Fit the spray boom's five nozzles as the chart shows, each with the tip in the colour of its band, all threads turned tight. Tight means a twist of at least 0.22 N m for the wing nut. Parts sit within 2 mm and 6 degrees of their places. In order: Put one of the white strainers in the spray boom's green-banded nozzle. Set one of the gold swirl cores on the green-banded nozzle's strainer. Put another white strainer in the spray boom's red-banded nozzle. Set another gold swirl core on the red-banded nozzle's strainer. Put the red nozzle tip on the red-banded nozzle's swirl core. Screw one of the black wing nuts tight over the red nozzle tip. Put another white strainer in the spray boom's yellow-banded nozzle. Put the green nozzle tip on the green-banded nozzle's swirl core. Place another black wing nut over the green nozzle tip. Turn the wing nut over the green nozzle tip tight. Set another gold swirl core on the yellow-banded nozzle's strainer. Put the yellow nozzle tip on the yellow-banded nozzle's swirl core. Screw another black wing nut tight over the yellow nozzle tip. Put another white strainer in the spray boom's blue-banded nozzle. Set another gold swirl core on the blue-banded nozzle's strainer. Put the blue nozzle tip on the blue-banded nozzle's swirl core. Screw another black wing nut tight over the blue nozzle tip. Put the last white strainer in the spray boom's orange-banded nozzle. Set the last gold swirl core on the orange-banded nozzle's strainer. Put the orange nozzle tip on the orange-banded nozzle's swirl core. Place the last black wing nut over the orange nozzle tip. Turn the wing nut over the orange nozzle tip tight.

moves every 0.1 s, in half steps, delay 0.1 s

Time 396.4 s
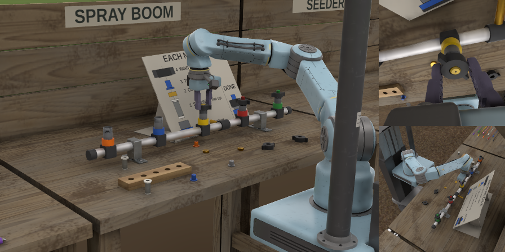C515 R508602696500600500577500564034e587565692

R499498504
R501500503
R505502498
R503502499
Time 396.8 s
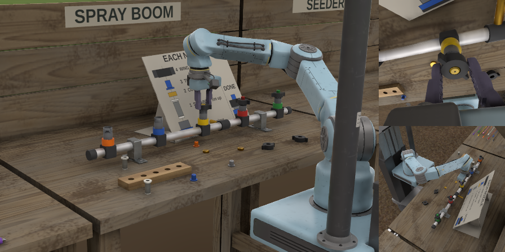C515 R508602697500600500577500564034e587565692

R500502500
R498504499
R498504499
hold
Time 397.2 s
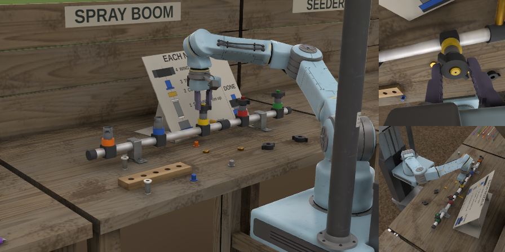C515 R508602696500600500577500564034e587565692

hold
R500502500500500500510
R500502500500500500506
hold
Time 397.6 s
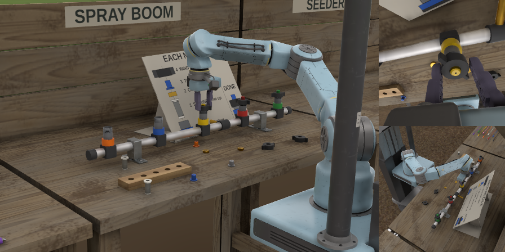C515 R508603696500600500577500564041e587565692

R500500500
R495500502500500500518
R487500508
R484502520
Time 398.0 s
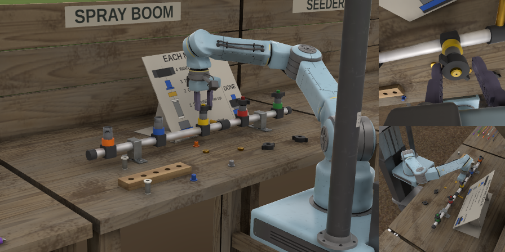C515 R508603697500600500577500564040e587565692

R489502532
R501502539e496516505
R516500538e510518508
R529500531e523510506
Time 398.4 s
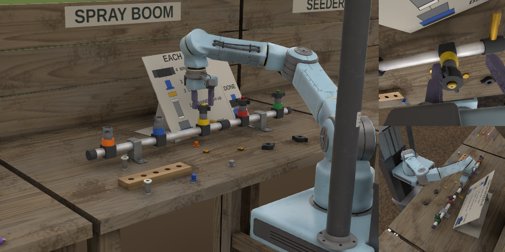C515 R506603704500600500576500564058e584567692

R538500524
R540500508
R539500491
R533500478
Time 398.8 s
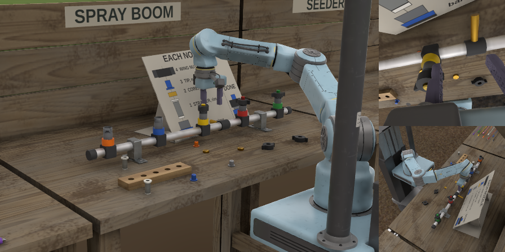C515 R514603707500600500577500564058e591568693

R529500472
R521500465
R508500458e509494499
R491500459
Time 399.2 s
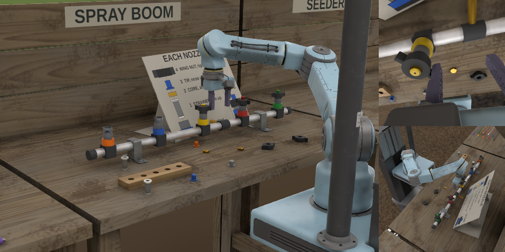C515 R519603701500600501577500564058e598566693

R477502464
R467500474
R461500484
R458500498
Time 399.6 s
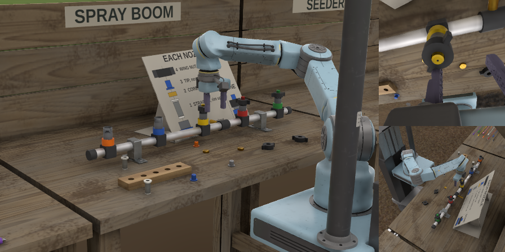C515 R514603694500600500577500564058e594565693

R463500515e461512501
R469502527
R474502533
R484502539
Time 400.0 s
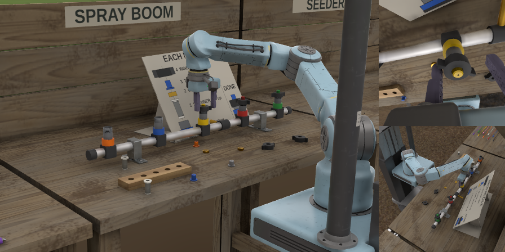C515 R507603697500600500577500564058e586566692

R498500542
R516500539
R529500533
R536500523e534510506
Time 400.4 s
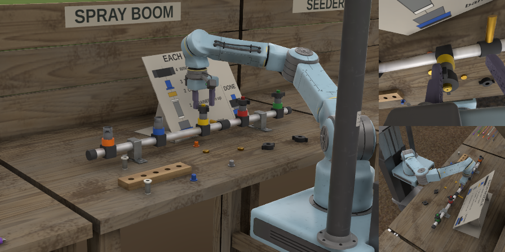C515 R507603705500600500576500564058e585568693

R542500508
R541502493
R534500480
R528500469
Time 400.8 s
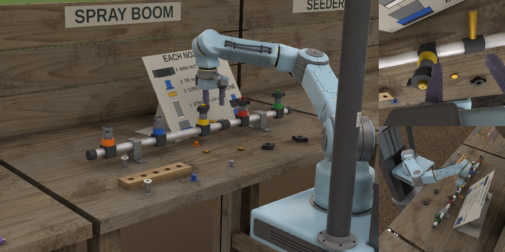C515 R515604707500600500577500564058e593568694

R523500464
R509500461
R492500461e494498500
R477500462
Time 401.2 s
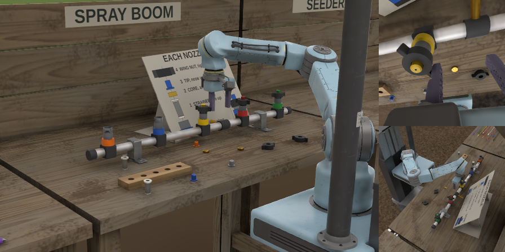C515 R519604698500600501577500564058e598566693

R468500470
R462500482
R458502498
R461502514
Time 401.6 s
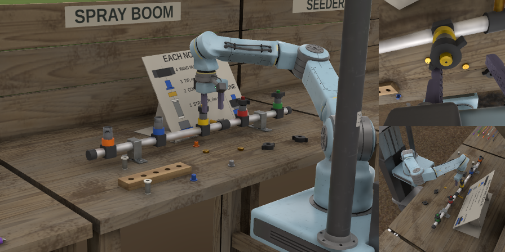C515 R512604693500600500577500564058e592565693

R468500525
R475500534e472514501
R484502539e480518503
R496502541
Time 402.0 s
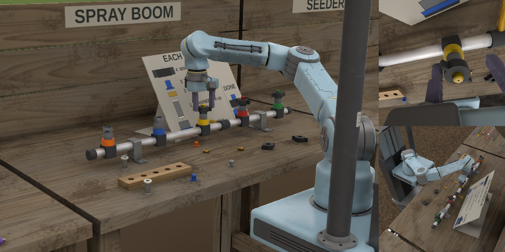C515 R506604699500600500577500564058e585566692

R514500539
R529500533
R536500525
R539500509
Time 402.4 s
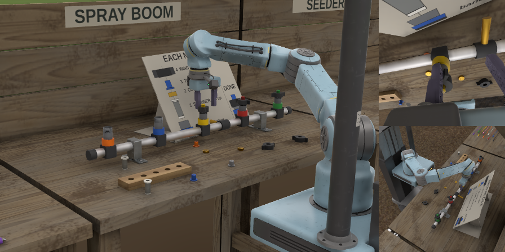C515 R509604707500600500577500564058e586568693

R539500492
R537500479e540498501
R531500473e534500501
R522500467
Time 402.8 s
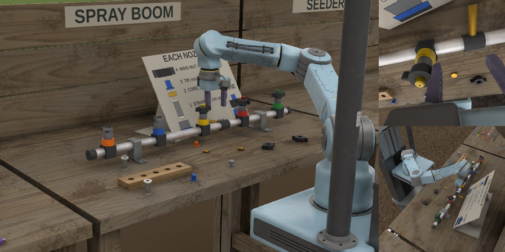C515 R517604704500600500577500564058e595568694

R510500459
R496500458
R479500463
R468500472
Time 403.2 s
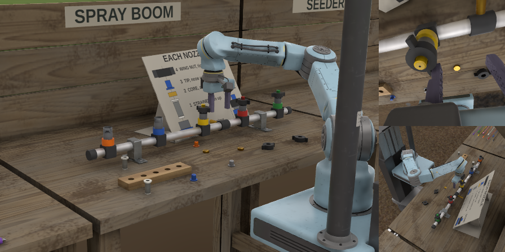C515 R519604697500600501577500564058e598566693

R460502482e460504499
R459500496
R462500512
R468500525
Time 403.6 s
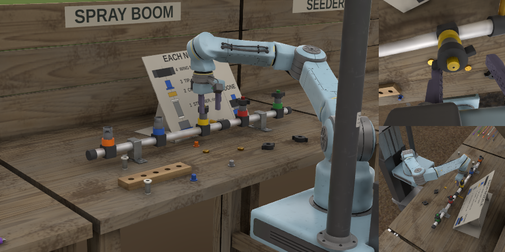C515 R510604694500600500577500564058e590566693

R472502532
R482502534
R493500532
R501500528
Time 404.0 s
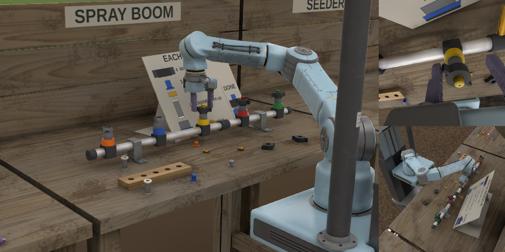C515 R505604700500600500576500565058e584567692

R507500524
R508500520e505510504
hold
hold
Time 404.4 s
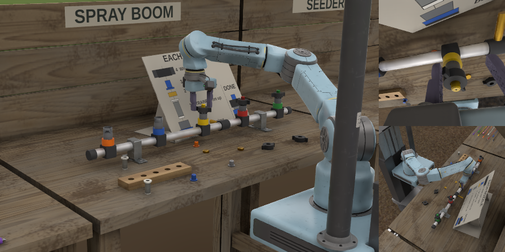C515 R505604702500600498576501565058e583568693

hold
R506502502
R503498491
R502482488
R501464492
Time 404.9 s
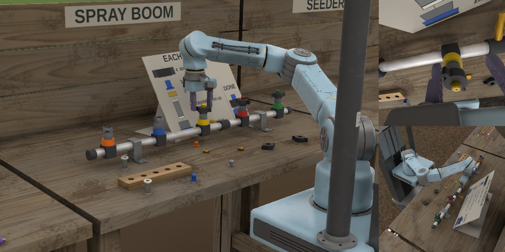C515 R505604701500600499577501564058e584568693

R495450485
R492444470500500500470
R481456438e483460481
R474476412e476470483
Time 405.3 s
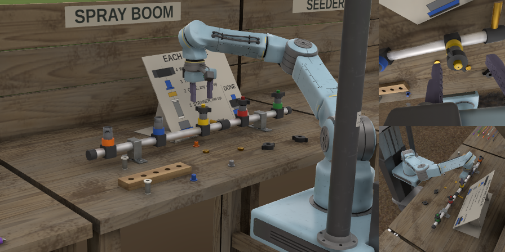C515 R504594697500600500577500564057e582559689

R468494398e471472481
R469502394e466478482
R469510396e462484482
R469514394e456486480
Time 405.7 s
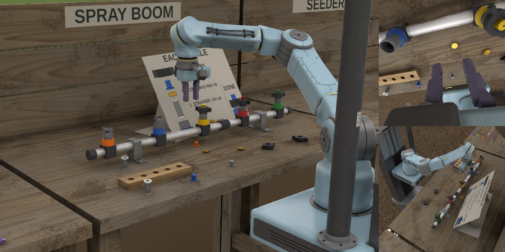C515 R497592677500600500577500564028e576553685

R469516394e450488478
R469518396e447492477
R469520396e442494473
R469522396e438494470
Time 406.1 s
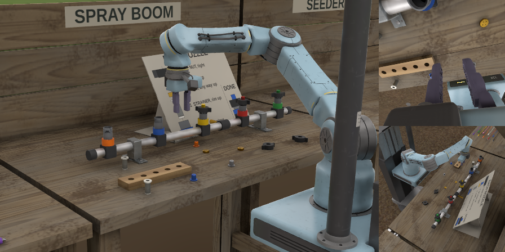C515 R490595653500600500577500564028e566550681

R469524396e435496467
R469524396e433498462
R470526398e432502459
R469528396e429504454
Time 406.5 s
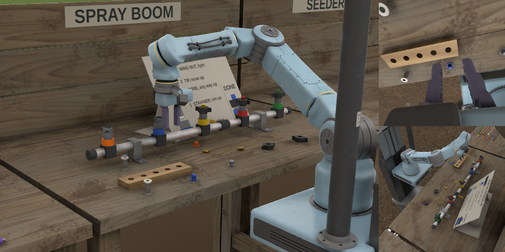C515 R484600634500600500577500564028e552549673

R469530396e429506450
R471530396e428508445
R471532401e431514444
R471536403e432518440
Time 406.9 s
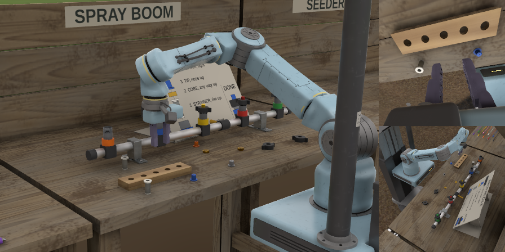C515 R477607609501600500577500564028e536550662

R474536417e443520446
R481536434501498503500e452522456
R489532458
R495526479500500500500
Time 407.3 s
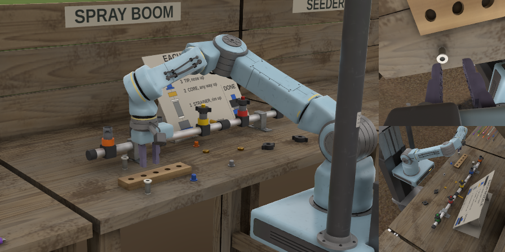C515 R471614591500600500576500565028e523555651

R498514493
hold
hold
hold
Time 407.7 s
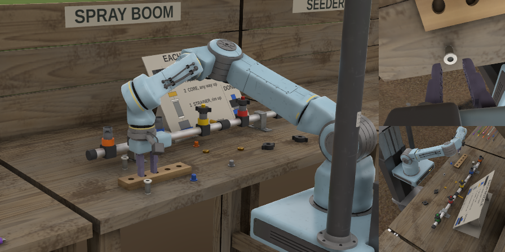C515 R470618588500600500576500564028e521557649

R501504498
R503510499
R503518499
R502522501
R501520503
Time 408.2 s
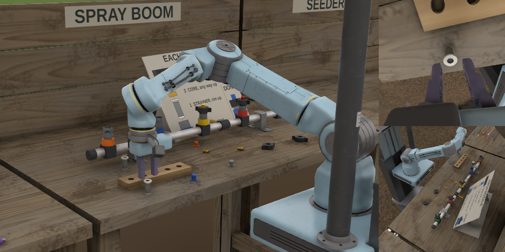C515 R470619588500600500576500564028e521558649

R503512503
R503506503
R502502501
hold
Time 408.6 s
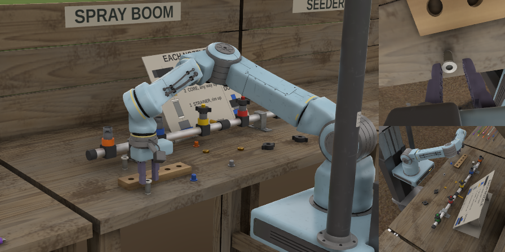C515 R471623588500600500576500564028e520559650

R500500500500500500487
hold
R500500500
hold
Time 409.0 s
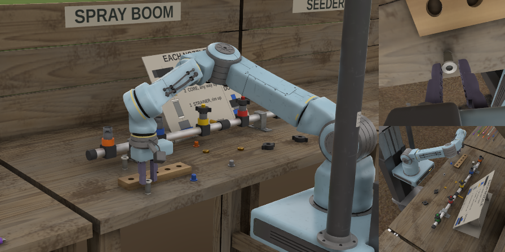C515 R471623588500600500576500564023e520559650

R500500500500500500492
hold
R500496500
R499482502
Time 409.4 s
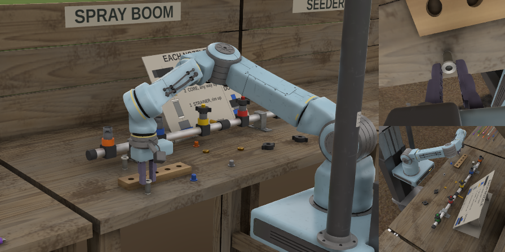C515 R471623588500600500576500564019e520559650

R500466506e509484503
R500446525e523474512
R501434547e537464521
R501434568e546466533
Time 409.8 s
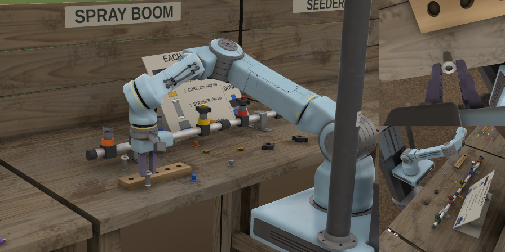C515 R471618589500600500576500565019e523556651

R502442584e549474541
R503452594e552482544
R504458597e551488541
R503464601e547494540
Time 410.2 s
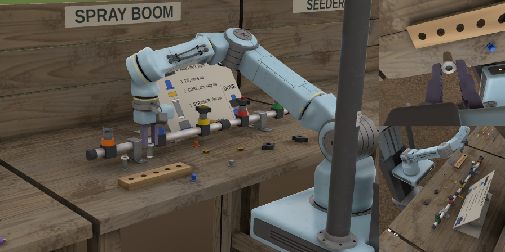C515 R472603608500600500576500565019e533550659

R502466603e544496537
R502470603e543498534
R503474601e538502530
R504474603e535504527
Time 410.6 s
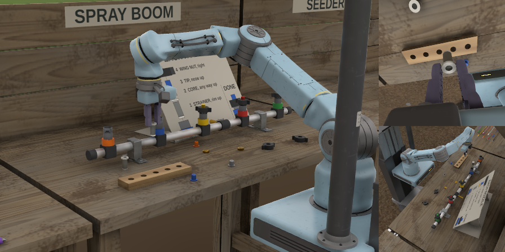C515 R473596630500600500576500565019e544549667

R504476603e531506526
R502480603e526508522
R502484598e521510520
R503490588e513514517
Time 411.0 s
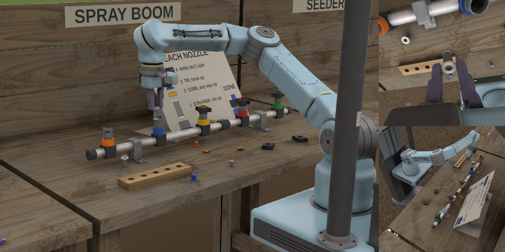C515 R474590652500600500576500565019e551550673

R504496573
R502506549
R500512525
R499508510
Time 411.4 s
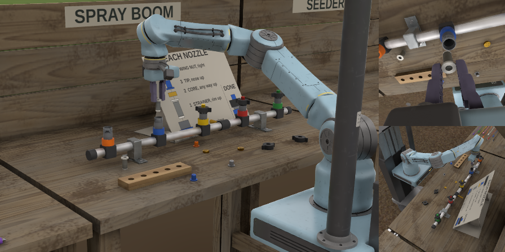C515 R475589667500600500576500565019e553553676

hold
R500500500
hold
R501502498
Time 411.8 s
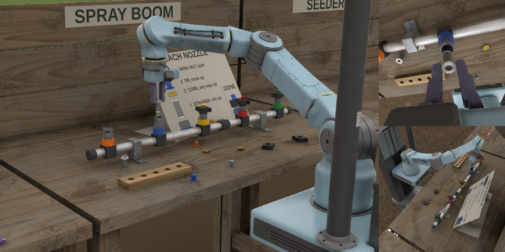C515 R474591669500600500576500565019e553554677

R501512496
R503526497
R502532501
R500530500
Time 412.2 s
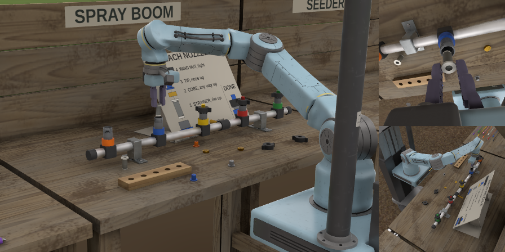C515 R475594669500600500576500565019e554555678

R500528500
R500526500
R500520500
R500514500e498516506
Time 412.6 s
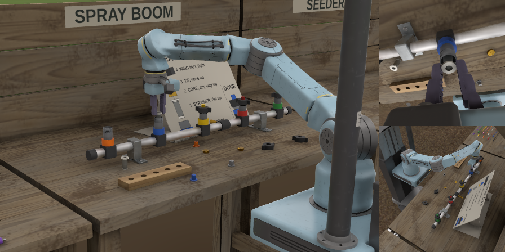C515 R475600669500600500576500565019e554559680

R501508498
hold
hold
R500500500498500499510
R500500500498500499507
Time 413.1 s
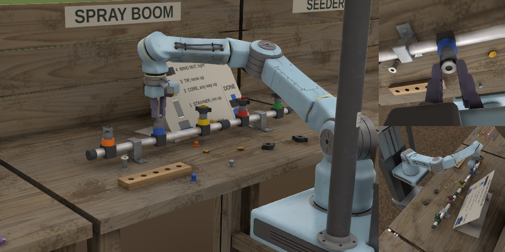C515 R475602669500600500576500565019e554561680

hold
hold
hold
R498498499
R498494499
